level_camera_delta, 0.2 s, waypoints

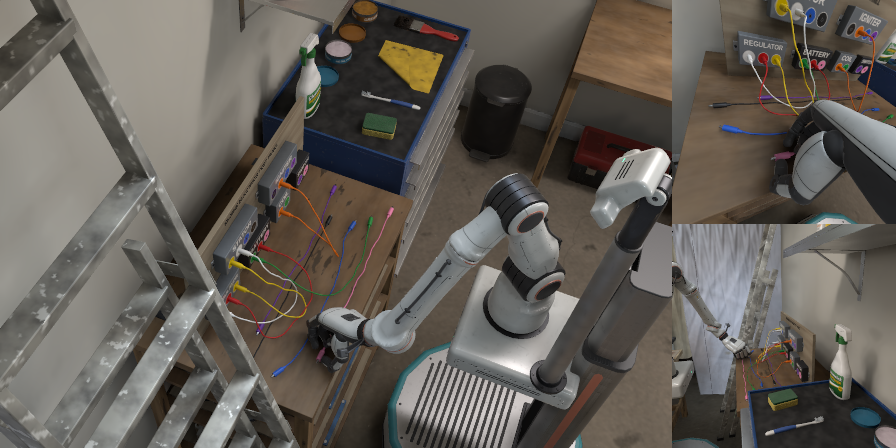R 52 1739 929, -29 94 -17, -50 0 87, 14, tips 24 42 154, 25 92 157, 9 62 105, -14 57 94, -30 55 84. Base. Camera 1737, 4 79 61, 100 -5 0

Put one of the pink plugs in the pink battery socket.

R501504499499501500501t500502500i499500500m500500500r500500500l500500500 B500500500
